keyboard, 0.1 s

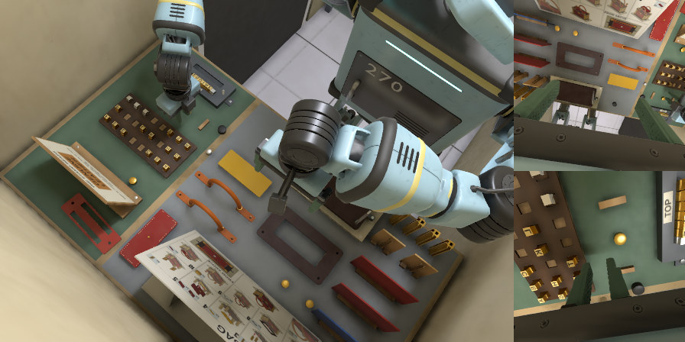R -114 1053 569, 0 100 -1, 64 0 77, 22. L 116 716 253, 0 100 0, -78 0 62, 110. Base. Camera 1115, 8 93 36, 100 -9 0

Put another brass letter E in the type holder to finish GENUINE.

R> a3 s21
